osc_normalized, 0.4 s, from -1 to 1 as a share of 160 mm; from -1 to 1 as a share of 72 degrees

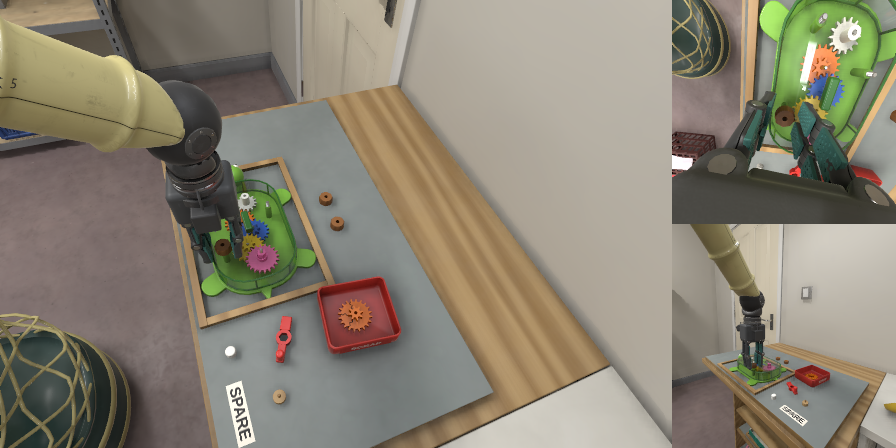R 695 -201 81, 1 0 -100, 97 -25 1, 32. Camera 668 -559 594, 32 49 -81, 88 -48 6

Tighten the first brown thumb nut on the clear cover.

[-0.002, -0.006, 0.001, -0.008, 0.001, 0.623, 0.42]
